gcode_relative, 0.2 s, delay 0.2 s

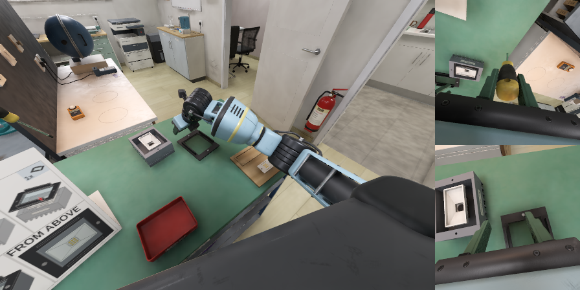R 669 -29 98, 52 29 -80, 47 -88 -1, 64. L 625 411 318, 32 -11 -94, 76 62 18, 33. Base. Head -18 47. Camera 167 -24 500, 65 -21 -73, -31 -95 0

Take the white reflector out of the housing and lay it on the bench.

T1 G91 G1 X1.5 Y48.4 Z-2.3
T2 G91 G1 X0.0 Y0.0 Z0.0 A0.0 B0.0 C0.0 S0.2
